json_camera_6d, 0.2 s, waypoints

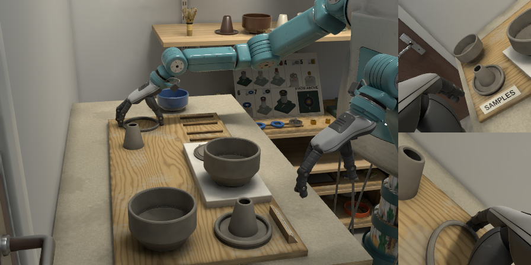R -181 -29 1432, -2 91 42, -100 1 -8, 96, tips 15 -16 121, 21 109 121, 4 112 122. L 240 91 863, 3 91 41, 92 -19 34, 96, tips 15 12 123, 21 -106 124, 4 -106 125. Camera 555, 1 -92 -39
{"right": {"position": [-0.181, -0.029, 1.432], "rotation": [0.075, 0.422, -0.903, -0.997, 0.012, -0.077], "gripper": 0.096, "thumb": [0.015, -0.016, 0.121], "index": [0.021, 0.109, 0.121], "middle": [0.004, 0.112, 0.122]}, "left": {"position": [0.240, 0.091, 0.863], "rotation": [-0.389, -0.363, 0.846, 0.920, -0.186, 0.344], "gripper": 0.096, "thumb": [0.015, 0.012, 0.123], "index": [0.021, -0.106, 0.124], "middle": [0.004, -0.106, 0.125]}}

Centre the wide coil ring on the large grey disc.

{"right": {"position": [-0.181, -0.028, 1.433], "rotation": [0.075, 0.423, -0.903, -0.997, 0.012, -0.077], "gripper": 0.096, "thumb": [0.015, -0.005, 0.124], "index": [0.021, 0.101, 0.125], "middle": [0.004, 0.108, 0.123]}, "left": {"position": [0.239, 0.091, 0.864], "rotation": [-0.389, -0.361, 0.847, 0.921, -0.180, 0.346], "gripper": 0.096, "thumb": [0.015, 0.012, 0.123], "index": [0.021, -0.106, 0.124], "middle": [0.004, -0.106, 0.125]}}
